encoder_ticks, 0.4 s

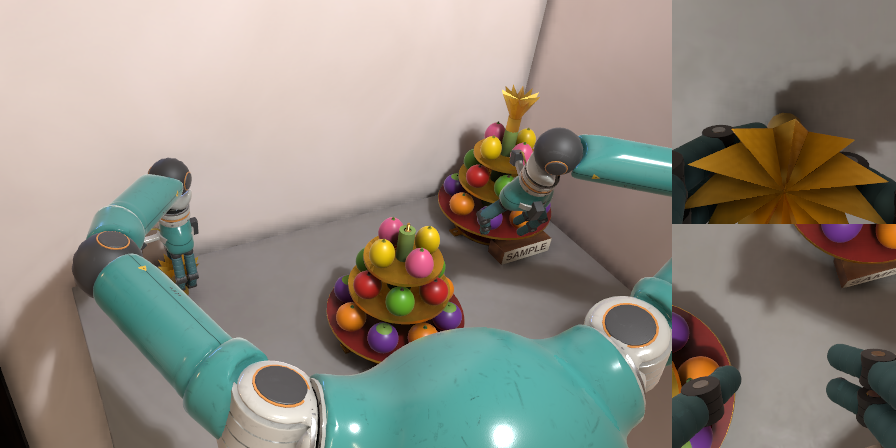R joints 123 98 -77 131 -88 81 -26, 466 -276 213, 39 -1 -92, -4 -100 0, 52, tips 0 -35 146, 12 34 147, -12 34 147. L joints 110 61 -90 64 -78 79 39, 640 299 43, 0 0 -100, 97 22 0, 22, tips 0 23 144, 12 -17 145, -12 -16 145. Torso joints 387. Base. Camera -392 331 967, 75 -25 -61, -27 -96 6
3442,3160,1176,3533,1048,2968,1757,52,0,-35,146,12,34,147,-12,34,147,3298,2737,1029,2772,1161,2941,2489,22,0,23,144,12,-17,145,-12,-16,145,387,0,0,2048

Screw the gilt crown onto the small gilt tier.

3442,3160,1176,3533,1048,2968,1757,52,0,-35,146,12,34,147,-12,34,147,3301,2739,1030,2773,1162,2945,2489,6,0,-3,132,12,5,136,-12,5,136,387,0,0,2048
